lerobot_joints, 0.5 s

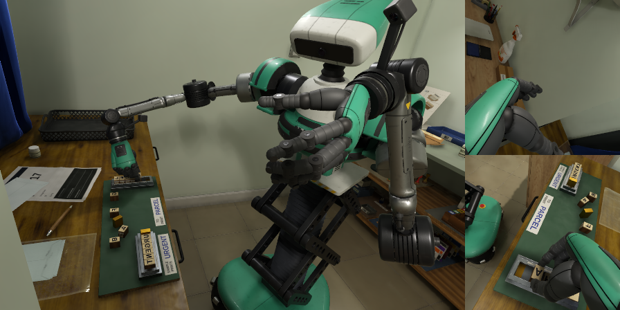R joints 66 57 -65 60 104 -88 -64, 477 -401 806, -39 -11 -91, 33 91 -25, 12, tips 15 27 125, 15 62 126, 7 45 63, -10 43 56, -22 42 51. L joints 57 31 -3 122 30 -96 110, 569 236 1246, 72 -64 -26, -59 -77 25, 96, tips 15 12 123, 21 -106 124, 4 -106 125, -13 -107 122, -28 -104 102. Torso joints 235. Base. Camera 825 443 1364, -62 -65 -45, -76 64 12
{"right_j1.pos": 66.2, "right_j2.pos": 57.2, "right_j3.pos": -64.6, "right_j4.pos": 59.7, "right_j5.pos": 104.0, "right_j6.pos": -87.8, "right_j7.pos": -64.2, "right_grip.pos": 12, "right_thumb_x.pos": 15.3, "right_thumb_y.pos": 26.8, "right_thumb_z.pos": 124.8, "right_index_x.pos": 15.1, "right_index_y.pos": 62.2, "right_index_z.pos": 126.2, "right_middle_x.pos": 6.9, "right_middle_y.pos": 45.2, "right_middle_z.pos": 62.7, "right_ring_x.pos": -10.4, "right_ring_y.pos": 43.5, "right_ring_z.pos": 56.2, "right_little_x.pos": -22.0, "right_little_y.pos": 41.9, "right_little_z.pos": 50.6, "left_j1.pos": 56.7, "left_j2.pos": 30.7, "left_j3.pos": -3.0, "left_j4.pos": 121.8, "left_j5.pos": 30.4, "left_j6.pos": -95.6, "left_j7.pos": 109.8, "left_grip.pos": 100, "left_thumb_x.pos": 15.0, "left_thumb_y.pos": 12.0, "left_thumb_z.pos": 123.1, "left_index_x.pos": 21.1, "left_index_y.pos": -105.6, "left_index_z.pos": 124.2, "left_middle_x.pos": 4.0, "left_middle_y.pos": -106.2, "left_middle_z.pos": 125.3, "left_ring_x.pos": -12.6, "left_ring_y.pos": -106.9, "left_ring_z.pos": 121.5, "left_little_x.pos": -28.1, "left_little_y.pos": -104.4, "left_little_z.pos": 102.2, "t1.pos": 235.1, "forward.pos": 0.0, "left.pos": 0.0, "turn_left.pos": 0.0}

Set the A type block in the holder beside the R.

{"right_j1.pos": 62.3, "right_j2.pos": 55.8, "right_j3.pos": -59.5, "right_j4.pos": 50.2, "right_j5.pos": 113.3, "right_j6.pos": -89.0, "right_j7.pos": -76.5, "right_grip.pos": 0, "right_thumb_x.pos": 17.0, "right_thumb_y.pos": 43.2, "right_thumb_z.pos": 120.8, "right_index_x.pos": 17.4, "right_index_y.pos": 45.7, "right_index_z.pos": 120.8, "right_middle_x.pos": 6.9, "right_middle_y.pos": 45.3, "right_middle_z.pos": 62.7, "right_ring_x.pos": -10.6, "right_ring_y.pos": 43.7, "right_ring_z.pos": 56.1, "right_little_x.pos": -21.6, "right_little_y.pos": 41.9, "right_little_z.pos": 50.5, "left_j1.pos": 56.6, "left_j2.pos": 30.7, "left_j3.pos": -2.9, "left_j4.pos": 121.8, "left_j5.pos": 30.4, "left_j6.pos": -95.6, "left_j7.pos": 109.8, "left_grip.pos": 100, "left_thumb_x.pos": 15.0, "left_thumb_y.pos": 12.0, "left_thumb_z.pos": 123.1, "left_index_x.pos": 21.1, "left_index_y.pos": -105.6, "left_index_z.pos": 124.2, "left_middle_x.pos": 4.0, "left_middle_y.pos": -106.2, "left_middle_z.pos": 125.3, "left_ring_x.pos": -12.6, "left_ring_y.pos": -106.9, "left_ring_z.pos": 121.5, "left_little_x.pos": -28.2, "left_little_y.pos": -104.4, "left_little_z.pos": 102.2, "t1.pos": 235.1, "forward.pos": 0.0, "left.pos": 0.1, "turn_left.pos": 0.0}
